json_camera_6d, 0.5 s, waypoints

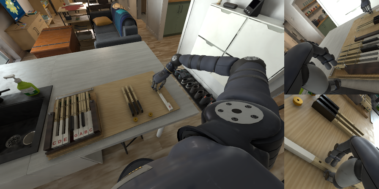R 110 -40 734, -3 63 78, -92 28 -26, 13, tips 15 33 124, 24 61 125, 6 61 125, -10 41 66, -21 39 59. L -578 141 353, 25 27 93, -52 85 -11, 27, tips 15 -26 124, 24 -68 125, 6 -68 125, -10 -40 66, -21 -39 60. Base. Camera 1497, 0 -62 -79
{"right": {"position": [0.110, -0.040, 0.734], "rotation": [0.380, 0.728, -0.571, -0.925, 0.277, -0.262], "gripper": 0.013, "thumb": [0.015, 0.033, 0.124], "index": [0.024, 0.061, 0.125], "middle": [0.006, 0.061, 0.125], "ring": [-0.010, 0.041, 0.066], "little": [-0.021, 0.039, 0.059]}, "left": {"position": [-0.578, 0.141, 0.353], "rotation": [0.814, 0.458, -0.357, -0.523, 0.846, -0.108], "gripper": 0.027, "thumb": [0.015, -0.026, 0.124], "index": [0.024, -0.068, 0.125], "middle": [0.006, -0.068, 0.125], "ring": [-0.010, -0.040, 0.066], "little": [-0.021, -0.039, 0.060]}, "base": [0.000, 0.000, 0.000]}

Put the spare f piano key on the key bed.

{"right": {"position": [0.110, -0.039, 0.735], "rotation": [0.380, 0.728, -0.571, -0.924, 0.277, -0.262], "gripper": 0.007, "thumb": [0.015, 0.035, 0.124], "index": [0.024, 0.057, 0.125], "middle": [0.006, 0.058, 0.125], "ring": [-0.010, 0.041, 0.065], "little": [-0.021, 0.039, 0.059]}, "left": {"position": [-0.578, 0.141, 0.353], "rotation": [0.814, 0.458, -0.357, -0.523, 0.846, -0.108], "gripper": 0.027, "thumb": [0.015, -0.026, 0.125], "index": [0.024, -0.068, 0.125], "middle": [0.006, -0.068, 0.125], "ring": [-0.010, -0.040, 0.066], "little": [-0.021, -0.039, 0.060]}, "base": [0.000, 0.000, 0.000]}
